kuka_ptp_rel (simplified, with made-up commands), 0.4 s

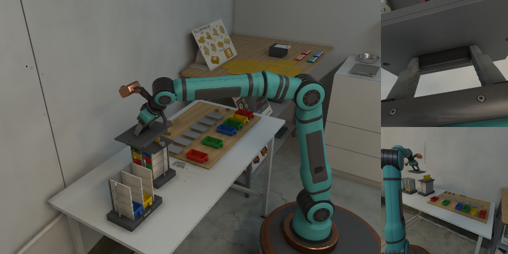R joints -18 7 83 -22 66 44, 811 164 325, 49 -20 -85, 37 93 -1, 70. Base. Camera 350 1400 1045, 18 -86 -48, -98 -20 -2

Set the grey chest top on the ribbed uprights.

PTP_REL {A1 -6.43, A2 4.32, A3 -2.32, A4 -2.80, A5 0.79, A6 7.31}
GRIP(61.0)
